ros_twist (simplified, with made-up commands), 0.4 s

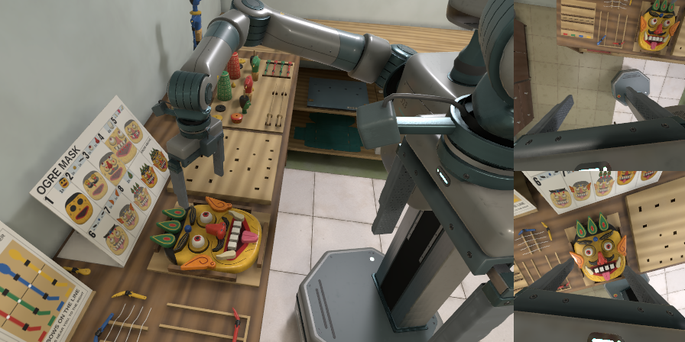R 622 13 201, 0 0 -100, -64 -77 0, 120. L 376 435 468, 0 0 -100, 0 -100 0, 128. Base. Camera 564 604 795, -9 -73 -68, -99 11 2

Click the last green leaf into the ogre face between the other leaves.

finished: true
